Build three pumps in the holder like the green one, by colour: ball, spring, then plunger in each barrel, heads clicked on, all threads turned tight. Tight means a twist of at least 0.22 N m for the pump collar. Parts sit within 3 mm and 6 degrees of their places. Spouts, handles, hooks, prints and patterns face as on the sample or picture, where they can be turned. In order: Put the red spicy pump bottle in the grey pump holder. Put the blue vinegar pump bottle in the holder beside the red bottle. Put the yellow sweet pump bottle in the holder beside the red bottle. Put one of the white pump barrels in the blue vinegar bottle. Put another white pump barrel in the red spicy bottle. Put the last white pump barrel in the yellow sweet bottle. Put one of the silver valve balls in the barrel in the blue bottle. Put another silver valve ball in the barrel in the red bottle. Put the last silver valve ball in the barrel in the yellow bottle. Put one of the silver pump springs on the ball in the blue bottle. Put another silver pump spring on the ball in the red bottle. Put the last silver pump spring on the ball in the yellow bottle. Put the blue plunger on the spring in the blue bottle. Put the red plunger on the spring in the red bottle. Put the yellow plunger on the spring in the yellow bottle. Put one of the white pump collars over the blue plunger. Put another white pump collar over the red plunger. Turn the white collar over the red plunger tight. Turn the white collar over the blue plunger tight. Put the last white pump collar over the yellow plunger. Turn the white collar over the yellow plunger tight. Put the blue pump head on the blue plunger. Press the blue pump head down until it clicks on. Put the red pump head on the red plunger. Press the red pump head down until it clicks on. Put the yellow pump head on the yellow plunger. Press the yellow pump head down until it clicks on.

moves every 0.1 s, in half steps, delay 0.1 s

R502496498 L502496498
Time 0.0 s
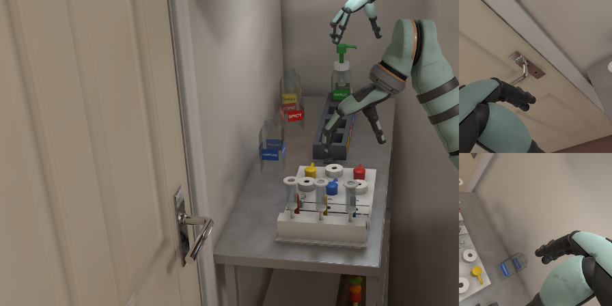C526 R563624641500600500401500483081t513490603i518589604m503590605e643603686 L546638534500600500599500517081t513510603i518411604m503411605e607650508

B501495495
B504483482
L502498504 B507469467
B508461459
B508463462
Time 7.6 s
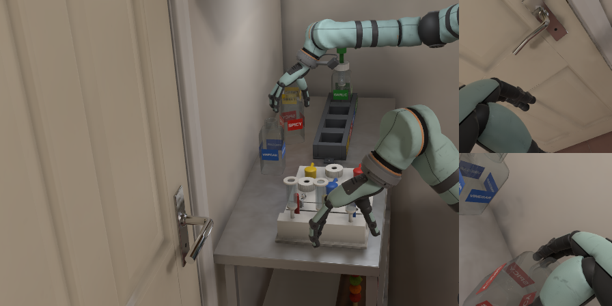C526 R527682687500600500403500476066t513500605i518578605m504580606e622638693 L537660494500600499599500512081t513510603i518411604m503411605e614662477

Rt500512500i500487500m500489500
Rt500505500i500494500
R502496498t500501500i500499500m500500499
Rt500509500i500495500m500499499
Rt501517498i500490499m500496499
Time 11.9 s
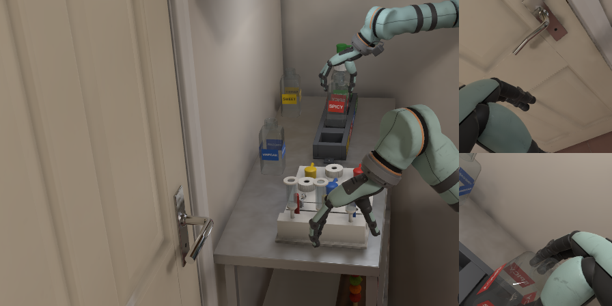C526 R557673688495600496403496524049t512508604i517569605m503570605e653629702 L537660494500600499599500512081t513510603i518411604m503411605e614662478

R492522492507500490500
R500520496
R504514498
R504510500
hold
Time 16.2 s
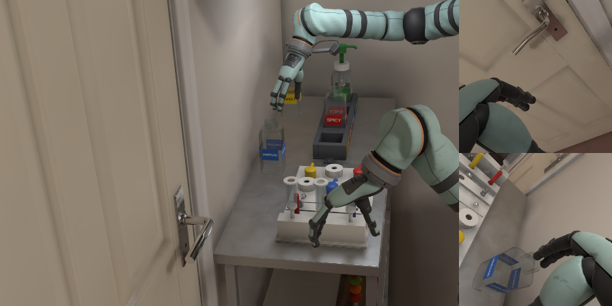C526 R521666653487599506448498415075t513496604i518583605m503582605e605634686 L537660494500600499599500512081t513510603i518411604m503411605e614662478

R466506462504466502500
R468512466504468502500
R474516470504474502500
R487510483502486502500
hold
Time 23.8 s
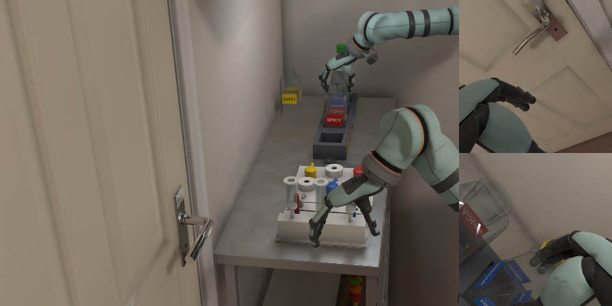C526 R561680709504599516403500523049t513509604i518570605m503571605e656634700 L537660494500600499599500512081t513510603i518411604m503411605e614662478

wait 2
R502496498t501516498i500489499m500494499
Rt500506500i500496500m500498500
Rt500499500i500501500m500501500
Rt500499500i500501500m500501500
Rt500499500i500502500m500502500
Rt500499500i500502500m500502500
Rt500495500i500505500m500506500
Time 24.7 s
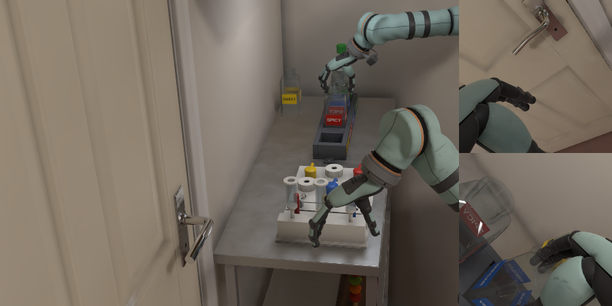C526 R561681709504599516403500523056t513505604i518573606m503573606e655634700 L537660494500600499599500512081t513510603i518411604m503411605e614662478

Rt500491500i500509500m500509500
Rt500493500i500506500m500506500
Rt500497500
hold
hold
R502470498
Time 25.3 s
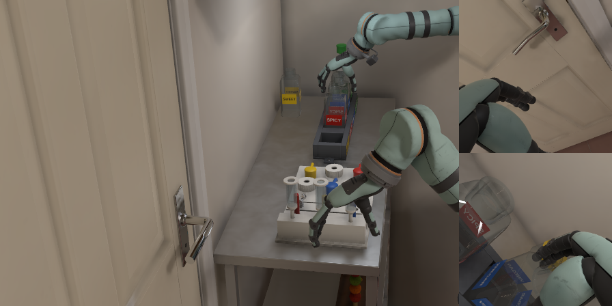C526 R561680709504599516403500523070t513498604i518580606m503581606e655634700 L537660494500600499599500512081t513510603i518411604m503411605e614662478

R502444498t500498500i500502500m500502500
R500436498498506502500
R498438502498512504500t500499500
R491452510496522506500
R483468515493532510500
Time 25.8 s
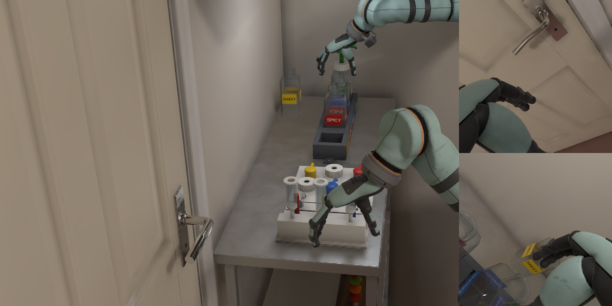C526 R559665710502599513407497536074t513496604i518582606m503582606e654626703 L537660494500600499599500512081t513510603i518411604m503411605e614662478

R477480519493534512500
R475486519493534512500
R477490519493534512500
R479494519493534512500
R479496519493536512500
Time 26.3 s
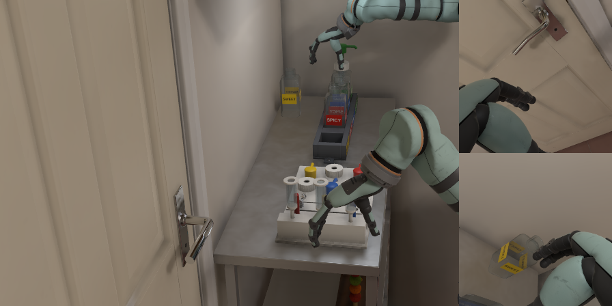C526 R552663715495600507422492562074t513496604i518582606m503582606e647629702 L537660494500600499599500512081t513510603i518411604m503411605e614662478

R479498519495536512500
R479500517495534512500
R479498517493534512500
R479498517493534512500
R479500517495534512500
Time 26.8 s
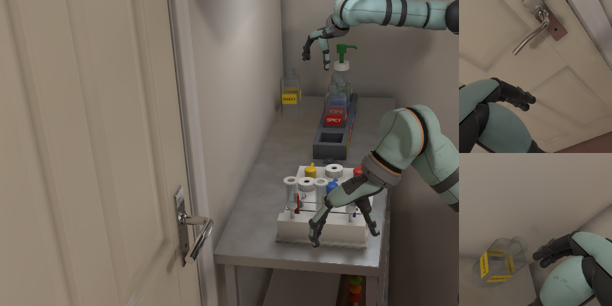C526 R545664721486599503448490585074t513496604i518582606m503582606e638634699 L537660494500600499599500512081t513510603i518411604m503411605e614662478

R479502515495534510500
R481502515493534510500
R481502517493534512500
R479502517493534512500
R477504517495534512500
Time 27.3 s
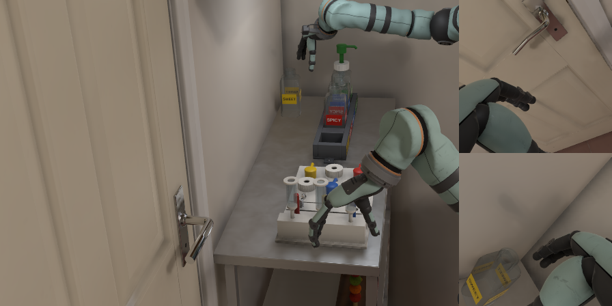C526 R538666727476597503484493598074t513496604i518582606m503582606e627638695 L537660494500600499599500512081t513510603i518411604m503411605e614662478

R477506517495536512500
R477506519493536512500
R477506519493534512500
R477508519495532510500
R477510517495528510500
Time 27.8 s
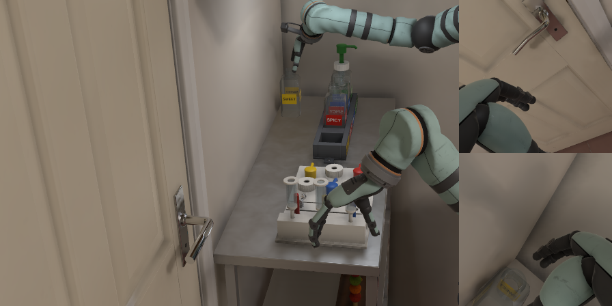C526 R530669732468595506517499599074t513496604i518582606m503582606e614639688 L537660494500600499599500512081t513510603i518411604m503411605e614662478

R487504509498516506500
R498498502
hold
hold
R504522496
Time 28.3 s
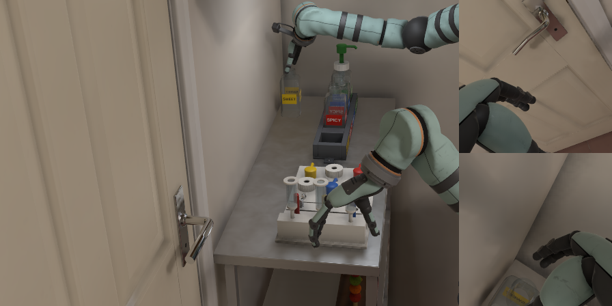C526 R529670733467594507521500598074t513496604i518582606m503582606e611639687 L537660494500600499599500512081t513510603i518411604m503411605e614662477

R504550496500496502500
R504554496
R504542498
R502522498
R502504498
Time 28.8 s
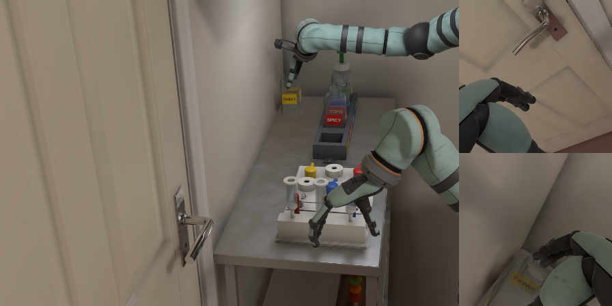C526 R529682733466594506519500598074t513496604i518582606m503582606e612642685 L537660494500600499599500512081t513510603i518411604m503411605e614662478

hold
Rt500503500i500498500m500498500
Rt500509500i500492500m500492500
Rt500512500i500489500m500489500
Rt500511500i500489500m500489500
Rt500502500i500499500m500496500
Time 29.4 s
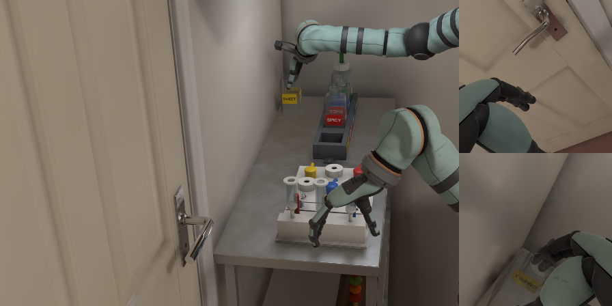C526 R529682733466594506519500598053t513506605i518572606m503572606e612642685 L537660494500600499599500512081t513510603i518411604m503411605e614662478

Rt500506500i500498500
Rt500514499i499493500m500498499
Rt501522498i499488499m500495499
Rt501519498m500493499
Rt501520497i500485498m501491498
hold
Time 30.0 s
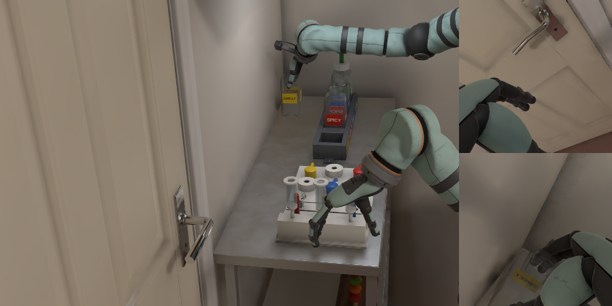C526 R529682733466594506519500598050t513509605i517571606m503572605e612642685 L537660494500600499599500512081t513510603i518411604m503411605e614662478

Rt501520497
hold
R502492496502498500500
R507470488502494500500
R511446477500486500500
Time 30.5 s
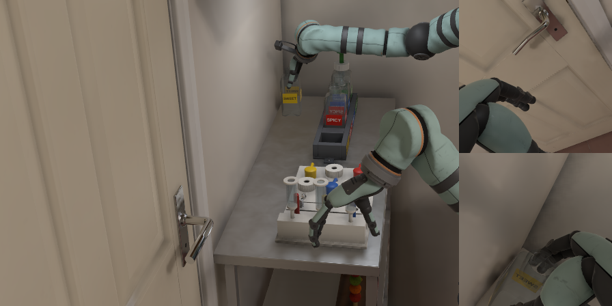C526 R530681733466594507518500598049t512509605i518570605m504571605e613643686 L537660494500600499599500512081t513510603i518411604m503411605e614662478

R518430459500476502500e543496526
R523422445500468504500
R525426439500464504500
R523432439500462504500
R523438441500462502500t502521497i499488499m499493500
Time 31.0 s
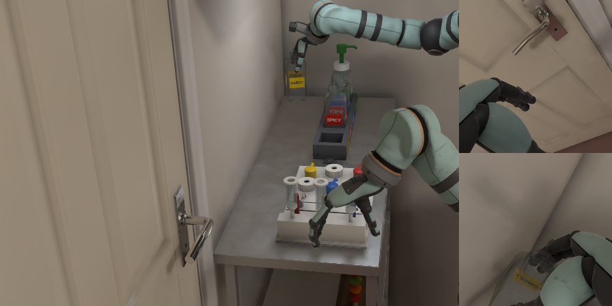C526 R534663720463593497491499600049t512509605i518570605m504571605e627642693 L537660494500600499599500512081t513510603i518411604m503411605e614662478

R523442441500462502500
R521446441500462504500
R523450441500464504500
R523452441500464504500
R523454439500462504500
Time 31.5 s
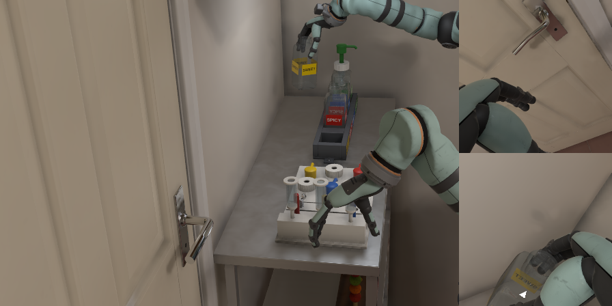C526 R540649703463592485458498591049t513509605i517570605m503571606e636639697 L537660494500600499599500512081t513510603i518411604m503411605e614662478

R524458435500462502500
R526464435500462502500
R526474431500462504500
R526484429500464504500
R526500429500464504500
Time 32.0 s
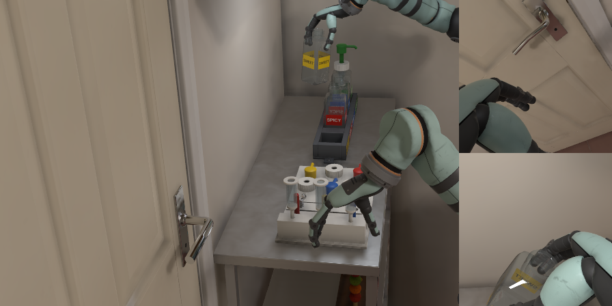C526 R547640685467591474429495570049t513509605i517570605m503571606e642638698 L537660494500600499599500512081t513510603i518411604m503411605e614662478

R524520431500462504500
R521544441500462504500
R517564453500462504500e528560464
R512580469500464502500e528564458
R509586480500466502500e528554458
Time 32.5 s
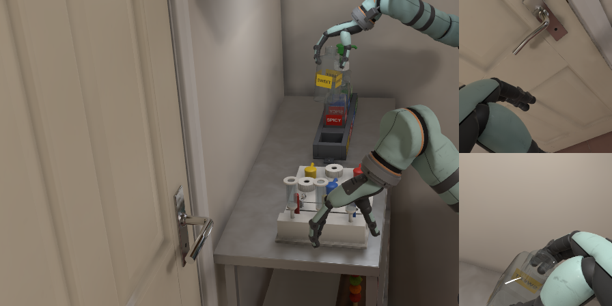C526 R552652669476590464409492541049t513509605i517570605m503571606e649651690 L537660494500600499599500512081t513510603i518411604m503411605e614662478

R505574488500472504500e522540467
R502556494500480502500e513526477
R502530498500490500500
hold
hold
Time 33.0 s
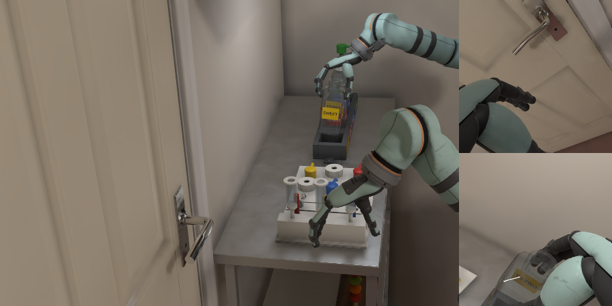C526 R553668667482590460403490523049t513509605i517570605m503571606e652657685 L537660494500600499599500512081t513510603i518411604m503411605e614662478

hold
R506502498502500502500
R508508496502498502500
R506510498
R504510500
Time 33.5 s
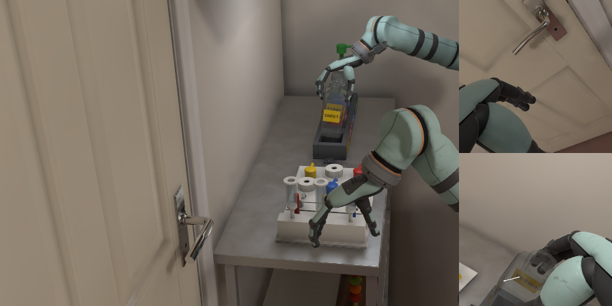C526 R554670667481590460403489522049t513509605i517570605m503571606e654658684 L537660494500600499599500512081t513510603i518411604m503411605e614662478

R506506500
R508502502
R500504498504500494500
R490510491509500488500t500521497i500487499
R487516489509500486500
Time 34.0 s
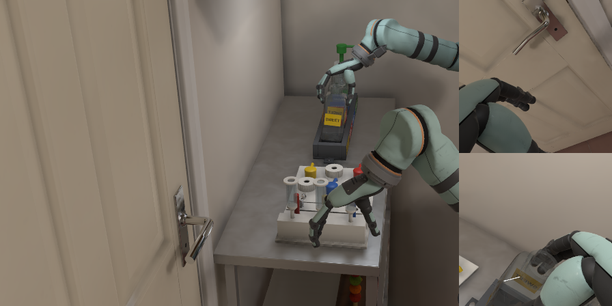C526 R553674666486592464403494522049t513509605i517570605m503571606e652658684 L537660494500600499599500512081t513510603i518411604m503411605e614662478

R487520489509500486500
R490522491507500490500
R498522496
R504516498
R504510500
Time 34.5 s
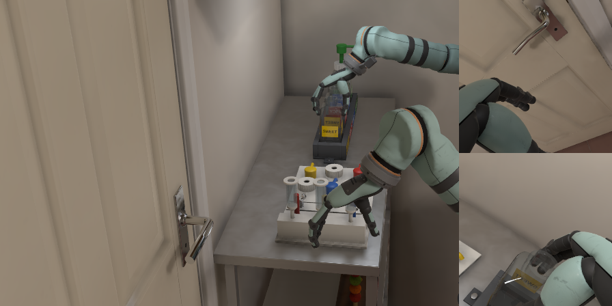C526 R551680665492594467402499522049t512509605i518571605m503571606e649658684 L537660494500600499599500512081t513510603i518411604m503411605e614662478

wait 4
Rt501516498i500490499m501494499
Rt500505500i500497500m500498500
Rt500499500i500501500m500501500
R502498498t500499500i500501500m500501500
Rt500499500i500502500m500502500
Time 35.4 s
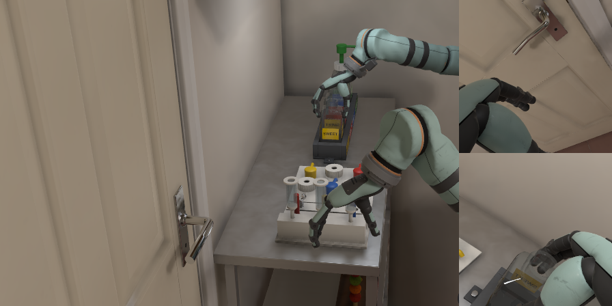C526 R551680665492594467402499522054t512506605i518572605m503573606e649659683 L537660494500600499599500512081t513510603i518411604m503411605e614662478

Rt500499500i500502500m500502500
Rt500495500i500505500m500506500
Rt500492500i500508500m500507500
Ri500506500
Rt501496500
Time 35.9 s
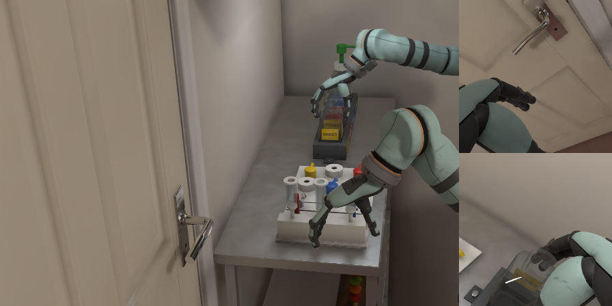C526 R551681665492594467402499522069t512499605i518580605m503580606e649659683 L537660494500600499599500512081t513510603i518411604m503411605e614662478

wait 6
R500496500
hold
hold
hold
R502470498
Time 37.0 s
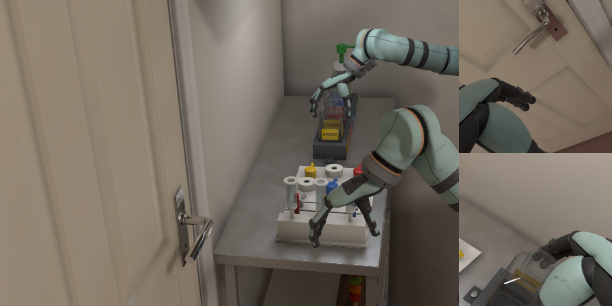C526 R551680665492594467402499522071t513498605i518581605m503581606e648659683 L537660494500600499599500512081t513510603i518411604m503411605e614662478

R502444498t500502500i500498500m501498500e489482517
R502440492t500507500i500492500m501493500
R503444478502496500500t500511500i500489500m500489500
R501458444504492500500t500510500i500489500m500489500
R499472410508490500500t500501500i500499500m500500499
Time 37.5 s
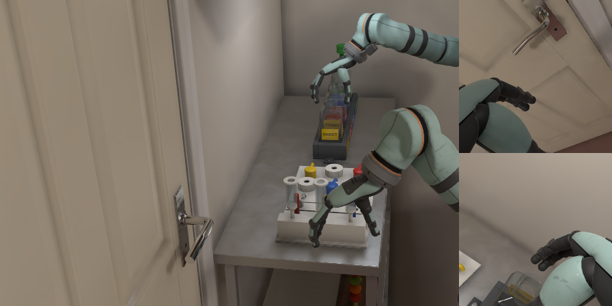C526 R551668662492594468402499520054t513506605i518572606m503572606e643653688 L537660494500600499599500512081t513510603i518411604m503411605e614662478

R498480394510488501500t500508499i500495499m500498499e445506487
R498484388508486500500t500502500i500497500m500497500e437510478
R500486386508484500500t500503500e429508474
R500488388510482501500t500506500i500495500m500497500e424506466
R498490390512482499500t500501500i500501500m500499500e418506455
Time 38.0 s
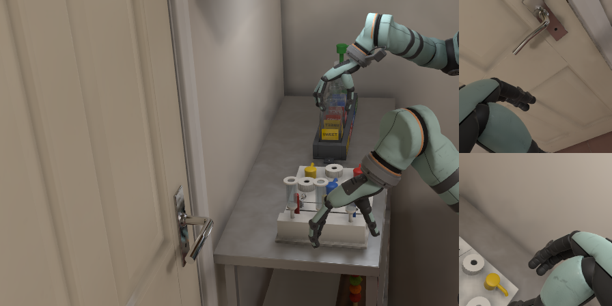C526 R550664629496597477400497505041t513512605i518565605m504567605e625655682 L537660494500600499599500512081t513510603i518411604m503411605e614662478

R500490388510482499500i500501500e417506445
R500490388510482501500e419506435
R498490388510482501500e422504428
R498492388510482501500e426500420
R500494388510484501500e435496416
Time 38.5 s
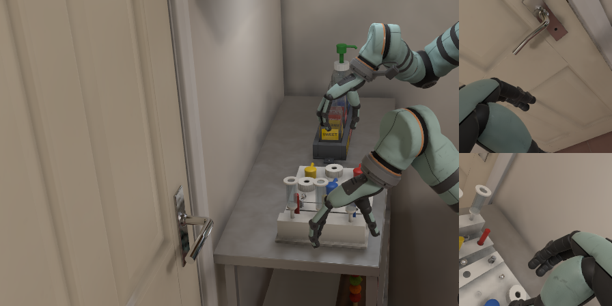C526 R549662598499599488401498488042t513512605i518566605m504567605e603656664 L537660493500600499599500512081t513510603i518411604m503411605e614662478

R502494388510484501500e441492411
R500492390510484501500e447490409
R500494390510484501500
R500496394508486500500
R501498414504490500500
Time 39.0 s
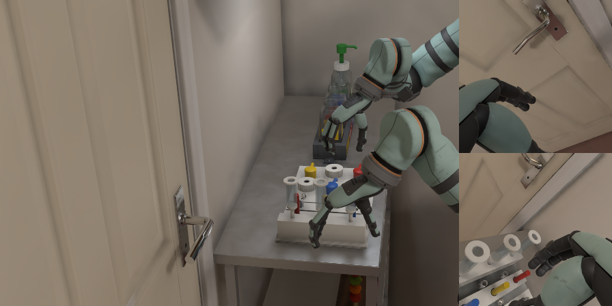C526 R548661567500600499404500474042t513512605i518566605m504567605e589652638 L537660493500600499599500512081t513510603i518411604m503411605e614662478

R501500442502494500500
R502500472500496500500
R502496494
hold
hold
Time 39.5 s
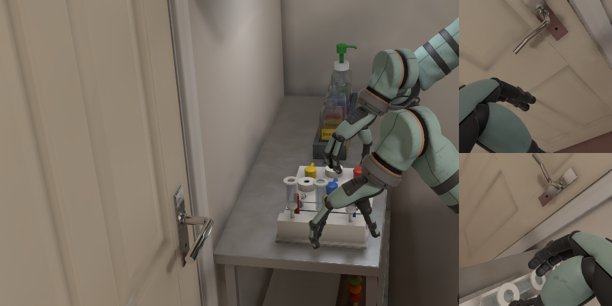C526 R548662559500600500404500471042t513512605i518566605m504567605e587651631 L537660493500600499599500512081t513510603i518411604m503411605e614662478

R502498502
hold
R502498502
R502498504
hold
